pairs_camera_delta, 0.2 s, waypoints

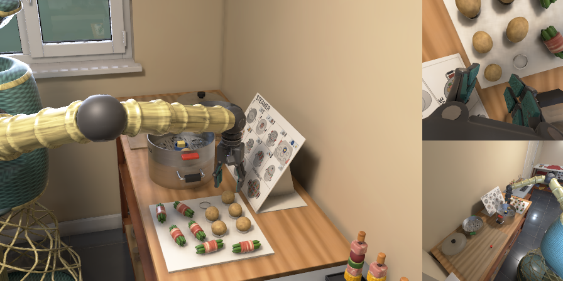R 61 141 1571, -3 89 46, -95 -17 27, 63. Base. Camera 927, 3 -89 -45

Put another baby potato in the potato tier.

position x=-1 y=+13 z=+8 | base forward=+0 left=+0 turn_left=+0.0
